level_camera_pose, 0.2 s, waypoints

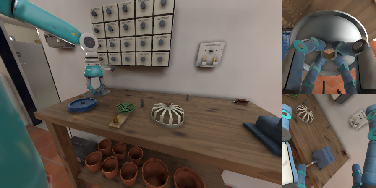R 362 -67 -69, -34 19 92, 94 -2 35, 126, tips 0 -73 123, 72 0 123, 0 72 123, -72 0 123. L -219 151 447, 0 100 0, 97 0 -26, 18, tips 0 16 122, 16 0 122, 0 -16 122, -16 0 122. Base. Head 44 20. Camera 263, 0 34 94, 100 0 0
R591483233466519592594498535126t500500500i500500500m500500500r500500500 L445538362500600500597500474018t500500500i500500500m500500500r500500500 B500500500 E500500

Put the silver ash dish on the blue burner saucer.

L433538366500600500597500474003t500487493i480502489m501519489r519502489
